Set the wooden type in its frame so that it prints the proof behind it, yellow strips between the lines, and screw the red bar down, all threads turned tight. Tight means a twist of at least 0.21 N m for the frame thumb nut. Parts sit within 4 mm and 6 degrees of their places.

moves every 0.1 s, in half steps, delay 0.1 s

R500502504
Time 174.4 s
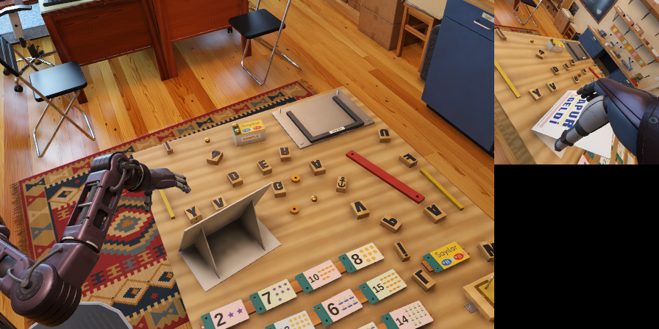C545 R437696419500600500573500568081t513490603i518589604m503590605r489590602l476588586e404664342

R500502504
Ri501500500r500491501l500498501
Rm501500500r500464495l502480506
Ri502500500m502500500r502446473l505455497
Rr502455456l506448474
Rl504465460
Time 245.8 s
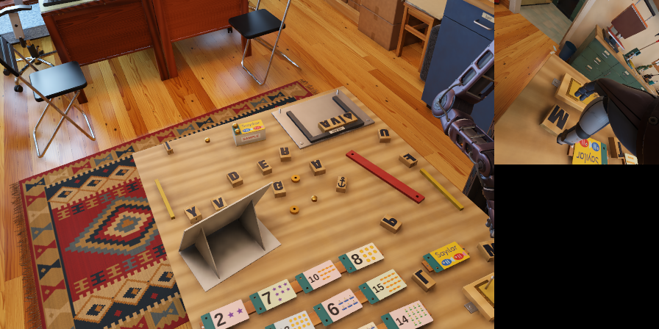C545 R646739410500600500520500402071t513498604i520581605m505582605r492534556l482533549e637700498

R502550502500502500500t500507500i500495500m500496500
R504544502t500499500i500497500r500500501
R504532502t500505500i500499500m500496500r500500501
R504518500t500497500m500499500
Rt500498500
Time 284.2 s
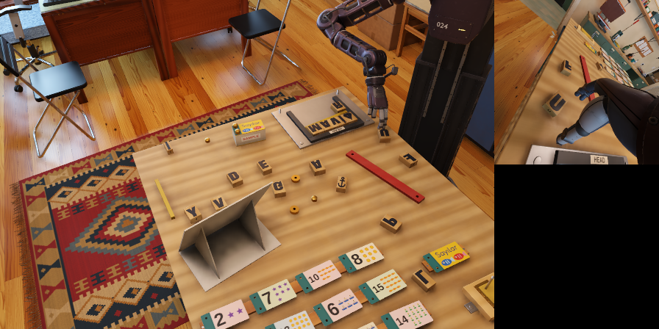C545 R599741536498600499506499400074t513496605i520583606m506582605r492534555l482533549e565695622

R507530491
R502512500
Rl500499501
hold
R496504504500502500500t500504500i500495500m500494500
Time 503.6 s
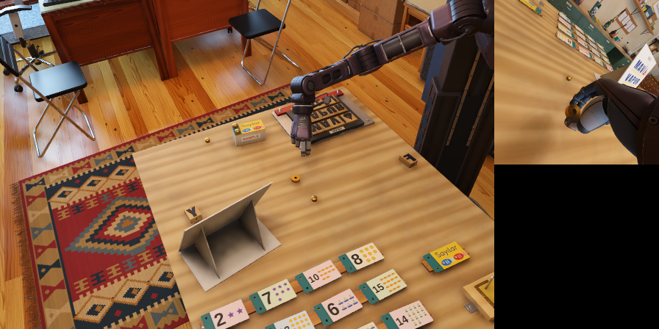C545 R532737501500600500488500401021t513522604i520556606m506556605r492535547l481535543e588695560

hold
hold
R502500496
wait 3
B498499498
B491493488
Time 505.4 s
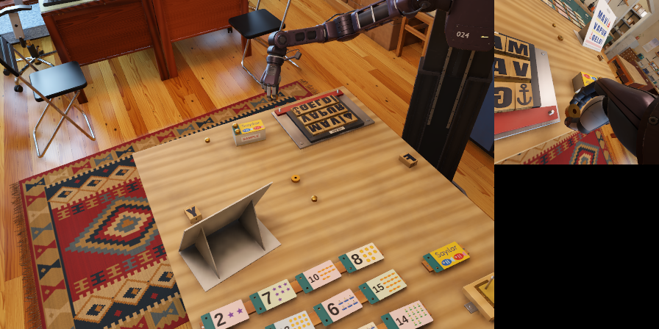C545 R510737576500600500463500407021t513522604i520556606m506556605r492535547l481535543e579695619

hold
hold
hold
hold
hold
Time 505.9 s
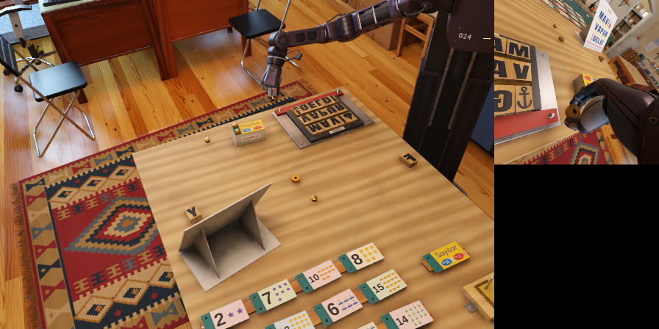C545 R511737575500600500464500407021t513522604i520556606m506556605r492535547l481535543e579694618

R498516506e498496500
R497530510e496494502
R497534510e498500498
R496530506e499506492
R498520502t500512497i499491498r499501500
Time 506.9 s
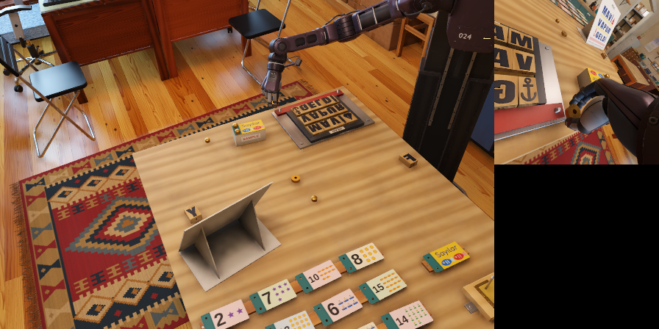C545 R511743576500600500464500407021t512522604i520555606m506556605r491536547l481536543e579695618

R496504504
R494506506
hold
hold
R498502504t503512497i498492497
hold
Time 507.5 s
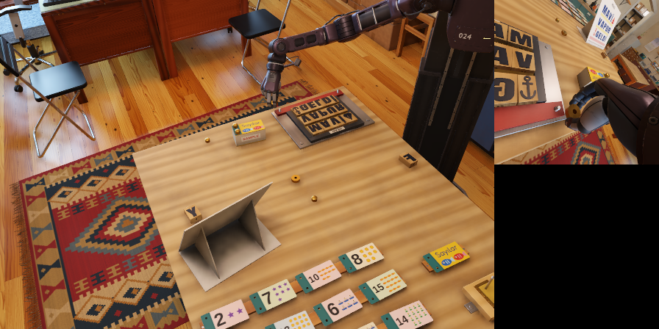C545 R510744576500600500464500407021t512522604i520555606m506556605r491536547l481536543e579694618

hold
hold
R498504502
R502504500
R506504500
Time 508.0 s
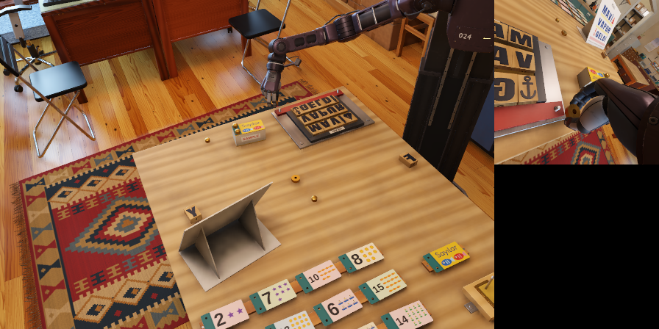C545 R510744576500600500464500407021t514522605i520555605m506555605r491536547l481536543e579694618

R508504499
R508504497
R508506497t500513497m500496499
R508506497
R508506497
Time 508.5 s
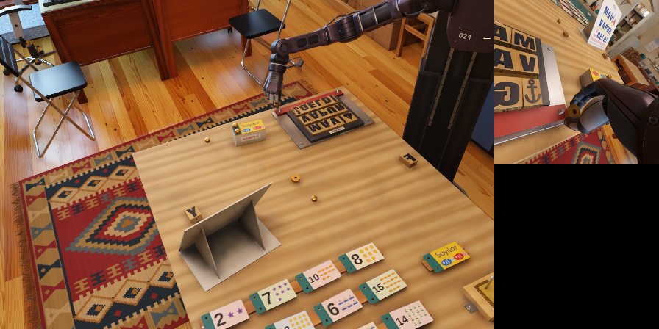C545 R513744575500600500464500407021t514522605i520555605m506556605r491536547l481536543e581696619

R508506499
R508506499
R504508502
R502510502
R500510502
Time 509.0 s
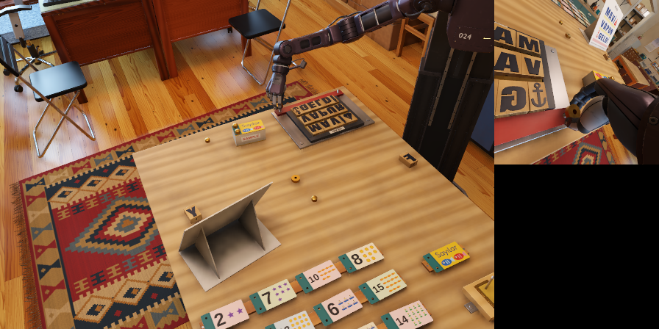C545 R515745574500600500464500407021t513522605i520555605m506556605r491536547l481536543e583697620

R498508502
R498508504
R498508504
R498508502
R498508502
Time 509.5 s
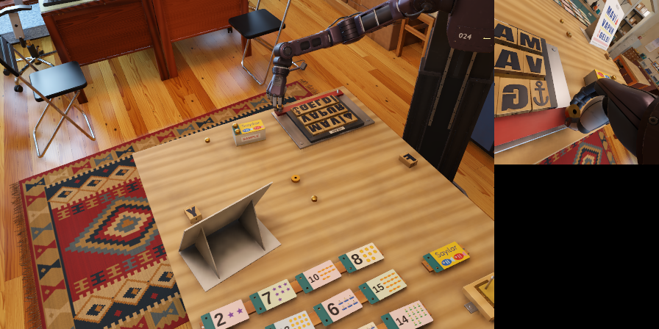C545 R515747574500600500464500407021t513522605i520555605m506556605r491536547l481536543e583698620

R498508504
R498506504
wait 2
Rt501509498i499494499m500497499
R496502504t500503500i500498500m500499500
R490502507t500499500i500501500m500501500
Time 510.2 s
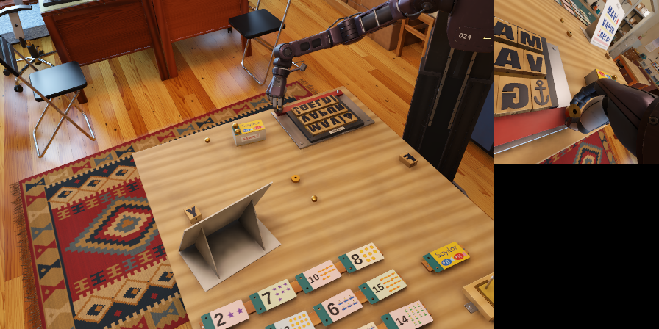C545 R515748574500600500464500407021t513522605i520556606m506556605r491536547l481536543e583698619

R481504511t500496500i500503500m500503500
R465504517t500494500i499505500m500506500
R459504515t500495500i499504499m500505500r500498502l500500501
R489502485t500498500i500503499r500498505l501498503
R531502458r500499504l501498505
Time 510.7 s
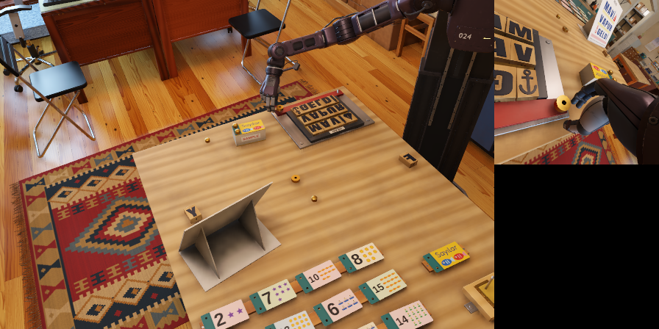C545 R509748576500600500464500407032t512517605i519561606m506561605r491535548l481535544e578695615

R566504471i501500500l500499503
R574502503r501500502l500500501
R531502536t507507500l500500501
R472504556t502502500r500500502
R430506535r500500502
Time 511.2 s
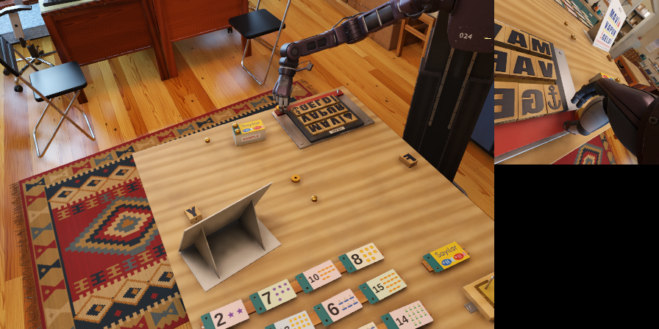C545 R521748574499600500464500407033t512516605i520562605m506562605r492534552l482534547e587700623

R422508506m498492499l500500501
R464504474i498495500m499494499r500500502l500500501
R525500452i499498500m499498500
R566500469l501499502
R574502503m500501500
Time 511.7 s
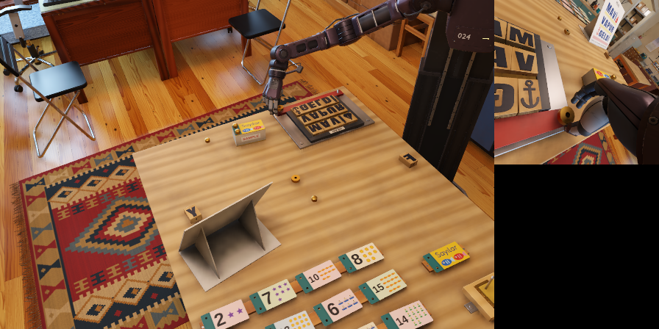C545 R513748571500600501464501407037t506512605i520562606m505561605r492534555l482534549e580697616

R531502536t506507500
R470504556t502502500
R428508537t500501500
R420508506m498492499
R464504474
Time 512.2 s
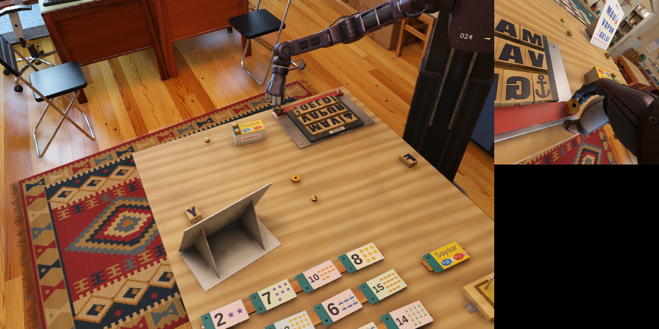C545 R515748577500600500464500407037t513517605i521566606m506566606r492534555l482533550e582697619

R523500452
R566500471m500501500
R574502503m500501500
R529502536t507506500
R472506556t502502500
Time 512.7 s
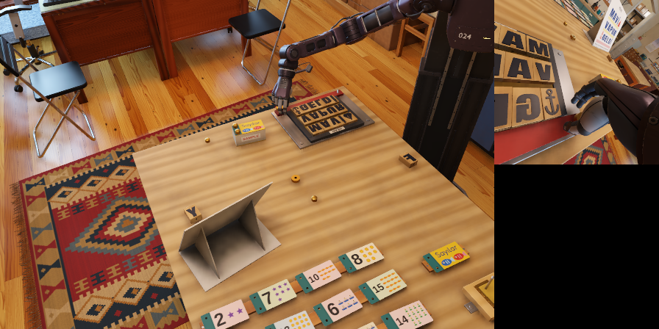C545 R521748572500600500464500407033t512516605i520562605m505562605r492534555l482533550e586699622

R430508535
R420508506m498492499
R464504474m499494499
R523500452m500498500
R566500471
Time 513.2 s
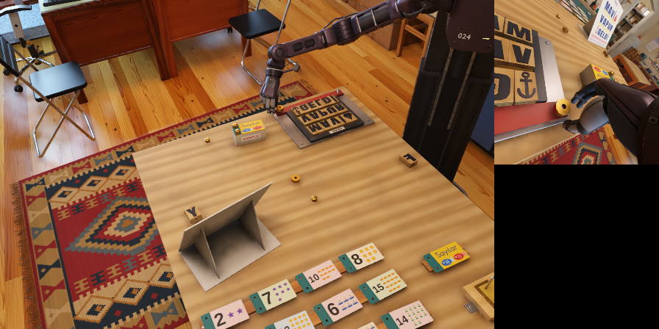C545 R510749573501600500464500407032t513517605i520562605m505561605r492534555l482533550e578695615

R574500503m500501500
R531502536t506506499
R470506554
R430508533
R420508506t500499500m499492499
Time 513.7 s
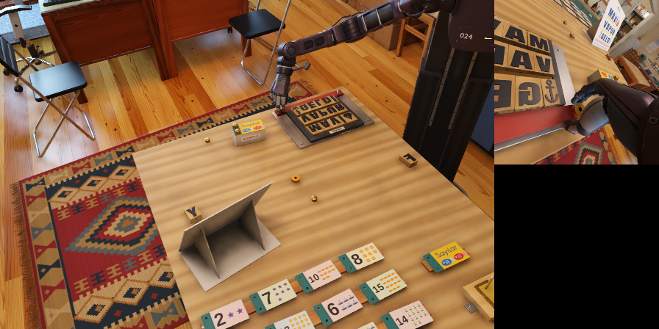C545 R517748576500600500464500407036t513518604i521564606m506569606r492534555l482533550e585698622

R464504474
R523500454
R568500471e543522541
R574500503t503502500m500501500e552516552
R529502536t505507500e524502530
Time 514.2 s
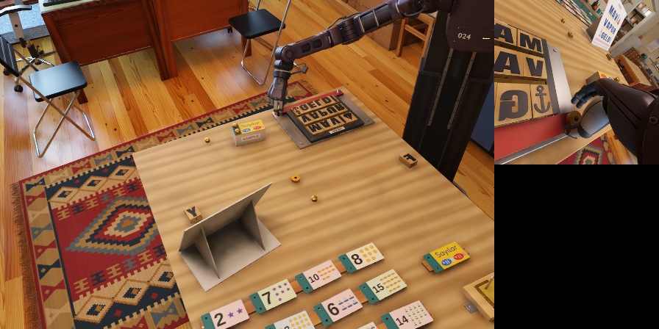C545 R518748571500600501464501407035t511514604i520562605m505561605r492534555l482533550e583698620

R470506554t501502500
R428506535
R420508506m498492499
R464504474
R523500452m500498500
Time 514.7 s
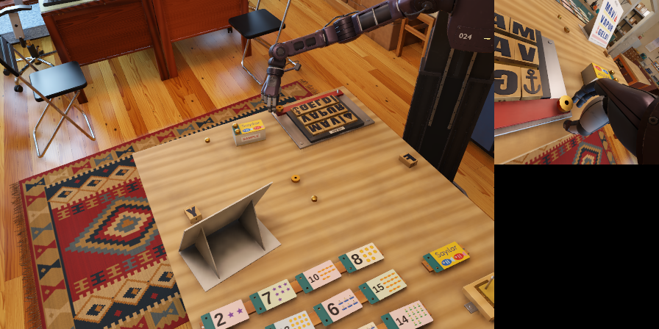C545 R509749576501600500464500407032t513517604i520562606m505562605r492534555l482533550e579695617

R566500471
R576502503m500501500
R529502536t507507500
R470504556t502502500
R428506535t500501500
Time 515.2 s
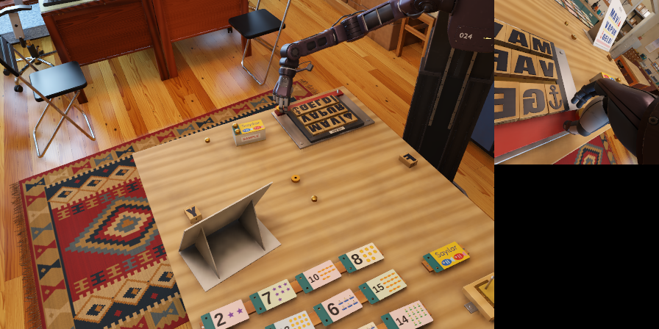C545 R520748575500600500464500407033t513517604i520562605m506564606r492534555l482533550e587698624

R416508510m498492499
R442504504m499494499
Rm500498500
hold
Rm500501500
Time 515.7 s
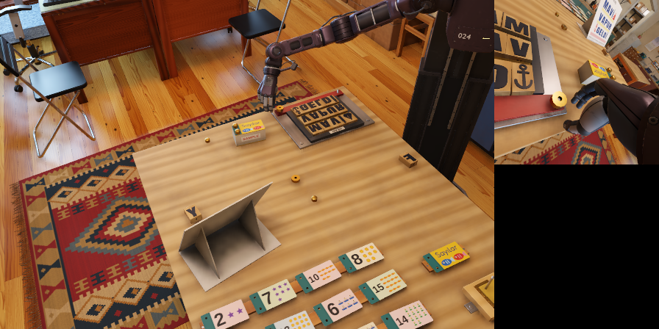C545 R507748577500600500464500407031t513517604i520562605m505561605r492534555l482533550e576693615

hold
hold
R494506502
hold
hold
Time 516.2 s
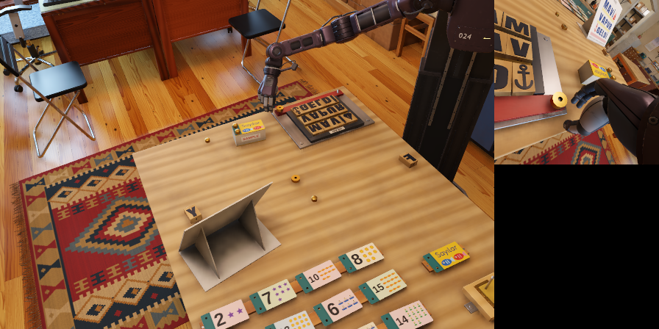C545 R507749577500600500464500407032t513517604i520562605m505562605r492534555l482533550e576693614

R498504502
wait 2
R520504474
R546504449
R566502469
R572502503
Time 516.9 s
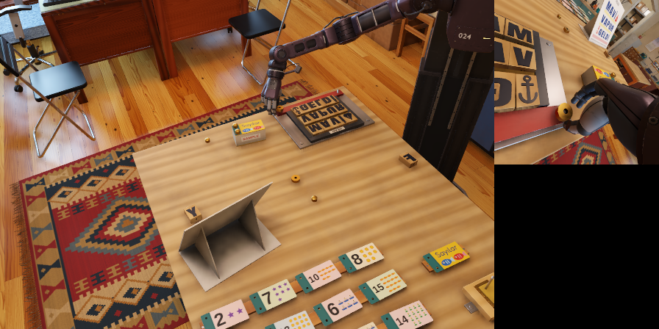C545 R512749571500600501464501407034t508515604i520562605m505562605r492534555l482533550e579696617

R529502536t508507500
R472504556t503503500
R430506535t501501500
R420506506m499492499
R464504474t499499500
